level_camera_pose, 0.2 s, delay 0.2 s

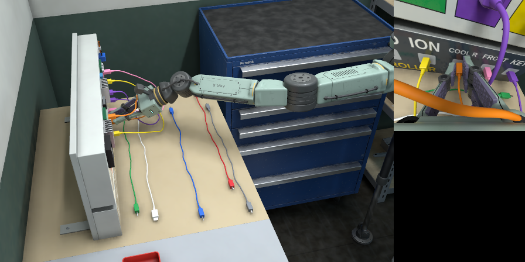R -282 847 1149, -89 45 -7, -20 -24 95, 13. Base. Camera 914, -2 62 78, 100 3 0
R430712537411545493480476595013 B500500500

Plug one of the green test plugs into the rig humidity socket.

R430712537411545492480476595030
